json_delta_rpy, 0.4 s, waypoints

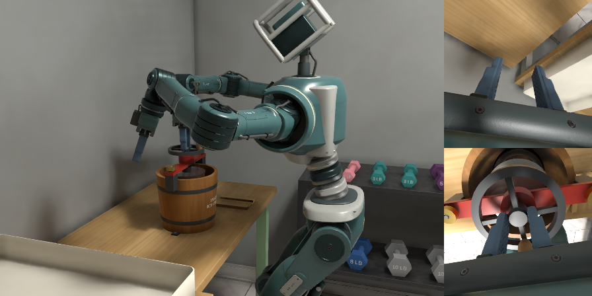R 416 30 280, -2 1 -100, 8 -100 -1, 27. L 406 361 328, 33 12 -94, -41 91 -3, 42. Base. Camera -224 1428 634, 33 -91 -23, -94 -34 -1

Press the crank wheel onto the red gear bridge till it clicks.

{"right": {"position": {"x": 1.0, "y": -0.9, "z": 3.0}, "rotation": {"roll": 0.4, "pitch": -0.2, "yaw": 0.0}, "grip": 0.38}, "left": {"position": {"x": 0.4, "y": -0.3, "z": 0.3}}, "base": {"forward": 0.0, "left": -0.1, "turn_left": 0.0}}
